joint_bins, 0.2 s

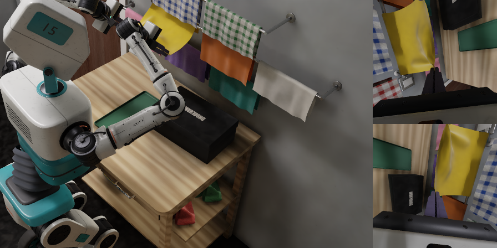R joints 107 19 -60 100 67 -109 -24, 521 -52 379, 71 6 -70, 70 6 71, 2. L joints 131 38 -87 109 86 -95 -16, 503 156 379, 70 6 -71, -70 -6 -71, 3. Torso joints 280. Base. Camera -470 -1209 1480, 50 51 -70, 75 -65 7

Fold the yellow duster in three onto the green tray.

141 128 122 120 154 125 134 0 130 126 132 121 146 119 126 10 128 128 128 128
